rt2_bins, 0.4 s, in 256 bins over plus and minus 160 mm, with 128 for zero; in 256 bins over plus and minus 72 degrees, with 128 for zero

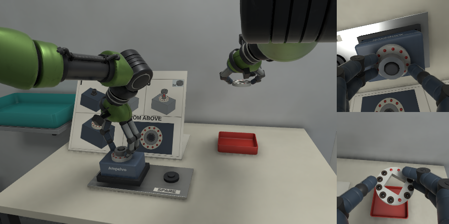R 766 -228 245, 80 1 -60, 11 -99 12, 44, tips 0 -32 145, 12 22 145, -12 37 147. L 536 97 97, 0 -1 -100, 29 96 0, 43, tips 0 31 146, 12 -29 147, -12 -29 146. Base. Camera -17 -187 419, 91 23 -34, 23 -97 -5

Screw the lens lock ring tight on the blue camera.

0 128 128 128 128 128 128 196 128 128 128 128 128 128 128 128 128 127 128 128 128 127 213 167 128 128 128 128 128 128 128 128 128 128 128 128
